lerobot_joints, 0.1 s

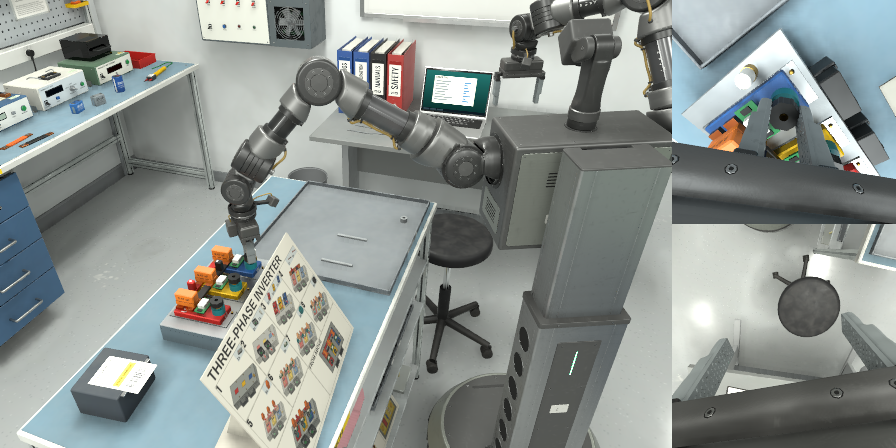R joints 154 -7 -134 95 -28 59 -160, 456 -2 348, 0 0 -100, 0 100 0, 110. L joints -11 127 -91 92 16 34 -152, 80 783 107, 1 -1 -100, -94 -33 -1, 27. Torso joints 715. Base. Camera -1037 593 928, 83 -3 -55, -5 -100 -3
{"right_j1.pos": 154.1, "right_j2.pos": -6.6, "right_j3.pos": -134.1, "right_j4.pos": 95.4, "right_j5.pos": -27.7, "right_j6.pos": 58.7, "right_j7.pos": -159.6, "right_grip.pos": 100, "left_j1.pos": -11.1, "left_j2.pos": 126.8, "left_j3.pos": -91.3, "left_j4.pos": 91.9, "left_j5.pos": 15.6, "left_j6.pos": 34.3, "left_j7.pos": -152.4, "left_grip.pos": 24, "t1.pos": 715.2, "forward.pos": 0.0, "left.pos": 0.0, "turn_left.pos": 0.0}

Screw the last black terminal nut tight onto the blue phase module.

{"right_j1.pos": 154.1, "right_j2.pos": -6.7, "right_j3.pos": -134.1, "right_j4.pos": 95.4, "right_j5.pos": -27.7, "right_j6.pos": 58.7, "right_j7.pos": -159.6, "right_grip.pos": 100, "left_j1.pos": -11.2, "left_j2.pos": 126.8, "left_j3.pos": -91.3, "left_j4.pos": 91.9, "left_j5.pos": 15.8, "left_j6.pos": 34.4, "left_j7.pos": -153.1, "left_grip.pos": 35, "t1.pos": 715.3, "forward.pos": 0.0, "left.pos": -0.1, "turn_left.pos": 0.0}
